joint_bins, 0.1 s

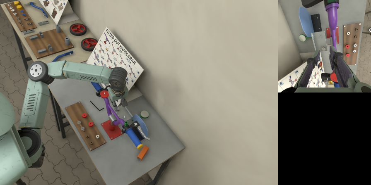R joints -61 115 71 103 70 100 50, 696 39 224, 13 8 -99, -98 15 -12, 30. Torso joints 599. Base. Camera 250 -551 1263, 44 45 -78, 82 -56 14

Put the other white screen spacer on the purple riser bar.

121 124 121 143 122 130 135 64 128 128 128 128
